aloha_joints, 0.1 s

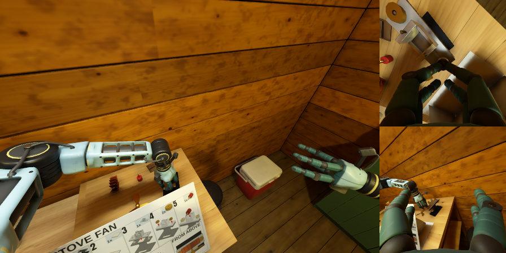R joints -15 35 38 112 -62 73 -131, 436 -328 370, 60 80 -7, 73 -58 -37, 112, tips 19 -66 131, 19 66 131, -19 66 131, -19 -66 131. L joints 81 38 -104 101 -101 73 -51, 446 129 134, 1 0 -100, -45 -89 -1, 6, tips 18 12 132, 19 -10 131, -19 -11 131, -19 11 131. Torso joints 852. Base. Camera 136 5 714, 78 5 -62, 7 -100 0
[1.420, 0.656, -1.807, 1.760, -1.763, 1.275, -0.887, 0.05, 0.018, 0.012, 0.132, 0.019, -0.010, 0.131, -0.019, -0.011, 0.131, -0.019, 0.011, 0.131, -0.257, 0.609, 0.657, 1.953, -1.080, 1.279, -2.283, 1.00, 0.019, -0.066, 0.131, 0.019, 0.066, 0.131, -0.019, 0.066, 0.131, -0.019, -0.066, 0.131, 0.852, 0.000, 0.000, 0.000]

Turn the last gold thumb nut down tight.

[1.449, 0.657, -1.845, 1.728, -1.726, 1.248, -1.475, 0.05, 0.019, 0.009, 0.131, 0.019, -0.012, 0.132, -0.019, -0.011, 0.131, -0.019, 0.011, 0.131, -0.254, 0.612, 0.655, 1.952, -1.080, 1.277, -2.280, 1.00, 0.019, -0.066, 0.131, 0.019, 0.066, 0.131, -0.019, 0.066, 0.131, -0.019, -0.066, 0.131, 0.851, 0.000, 0.000, 0.000]
